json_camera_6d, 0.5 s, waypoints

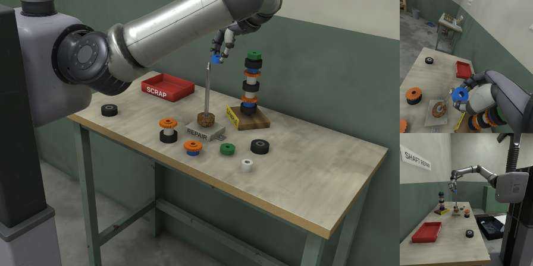R 50 -205 1124, -36 86 35, -34 -47 81, 27, tips 12 18 104, 20 57 105, 5 57 105, -8 36 48. Base. Camera 1396, 4 -87 -48
{"arm": {"position": [0.050, -0.205, 1.124], "rotation": [-0.866, -0.178, -0.467, -0.342, -0.470, 0.814], "gripper": 0.027, "thumb": [0.012, 0.018, 0.104], "index": [0.020, 0.057, 0.105], "middle": [0.005, 0.057, 0.105], "ring": [-0.008, 0.036, 0.048]}, "base": [0.000, 0.000, 0.000]}

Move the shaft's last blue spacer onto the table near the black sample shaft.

{"arm": {"position": [0.149, -0.123, 1.159], "rotation": [-0.919, -0.279, -0.277, -0.115, -0.483, 0.868], "gripper": 0.012, "thumb": [0.012, 0.026, 0.103], "index": [0.019, 0.051, 0.104], "middle": [0.005, 0.054, 0.104], "ring": [-0.008, 0.035, 0.048]}, "base": [0.000, 0.000, 0.000]}
